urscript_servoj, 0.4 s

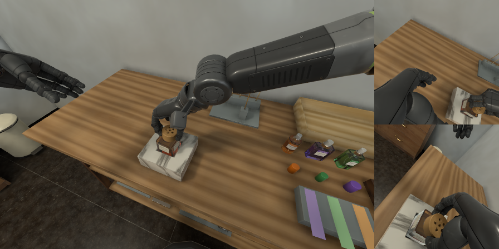R joints 139 23 -122 112 104 -31 24, 453 22 122, 0 0 -100, 52 85 0, 40, tips 15 18 124, 24 72 125, 6 74 125, -10 43 56, -22 42 50. L joints 82 63 -30 108 100 -90 77, 466 238 269, -13 -75 -64, -92 -15 36, 96, tips 15 12 123, 21 -106 124, 4 -106 125, -13 -107 122, -28 -104 102. Torso joints 176. Base. Head -4 36. Camera 166 -5 458, 69 -6 -72, -8 -100 1
servoj([2.4190, 0.4063, -2.1327, 1.9498, 1.8225, -0.5373, 0.4202]) # right
rq_move(150) # right
set_thumb([0.015, 0.018, 0.124]) # right
set_index([0.024, 0.072, 0.125]) # right
set_middle([0.006, 0.074, 0.125]) # right
set_ring([-0.010, 0.043, 0.056]) # right
set_little([-0.022, 0.042, 0.050]) # right
servoj([1.4252, 1.0998, -0.5320, 1.8823, 1.7385, -1.5786, 1.3474]) # left
rq_move(0) # left
set_thumb([0.015, 0.012, 0.123]) # left
set_index([0.021, -0.106, 0.124]) # left
set_middle([0.004, -0.106, 0.125]) # left
set_ring([-0.013, -0.107, 0.122]) # left
set_little([-0.028, -0.104, 0.102]) # left
set_torso([0.176])
set_base([0.000, 0.000, 0.0000])
set_head([-0.0766, 0.6319])

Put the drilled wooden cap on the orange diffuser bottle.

servoj([2.5427, 0.2307, -2.1798, 2.0402, 1.4225, -0.7536, 1.4834]) # right
rq_move(190) # right
set_thumb([0.018, 0.041, 0.119]) # right
set_index([0.023, 0.062, 0.123]) # right
set_middle([0.006, 0.062, 0.122]) # right
set_ring([-0.010, 0.043, 0.055]) # right
set_little([-0.021, 0.041, 0.051]) # right
servoj([1.4276, 1.0966, -0.5338, 1.8812, 1.7361, -1.5800, 1.3491]) # left
set_base([0.000, 0.000, -0.0001])
